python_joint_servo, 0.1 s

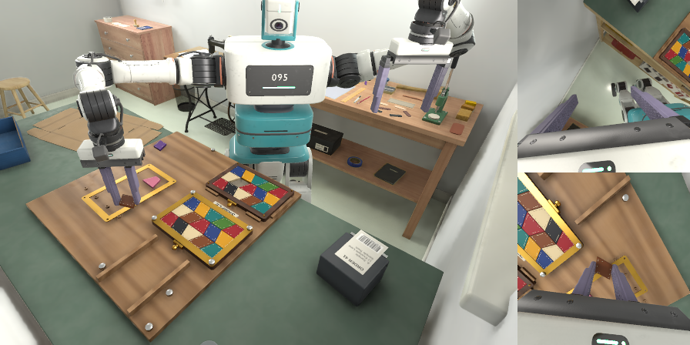R joints 111 70 -104 96 -83 95 23, 445 -419 69, 0 -1 -100, 4 -100 1, 38. L joints 142 62 -102 109 126 -114 53, 330 299 261, 0 0 -100, 0 -100 0, 128. Torso joints 346. Base. Camera 1039 -131 602, -79 7 -61, 7 100 2
right.servo_j([1.943, 1.229, -1.823, 1.684, -1.451, 1.657, 0.406])
right.gripper.move(0.038)
left.servo_j([2.482, 1.076, -1.772, 1.904, 2.201, -1.988, 0.923])
left.gripper.move(0.128)
torso.move(0.346)
base.move(0.000, 0.000, 0.000)

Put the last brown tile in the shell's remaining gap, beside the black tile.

right.servo_j([1.951, 1.207, -1.820, 1.846, -1.414, 1.641, 0.422])
right.gripper.move(0.035)
left.servo_j([2.482, 1.076, -1.773, 1.905, 2.200, -1.987, 0.923])
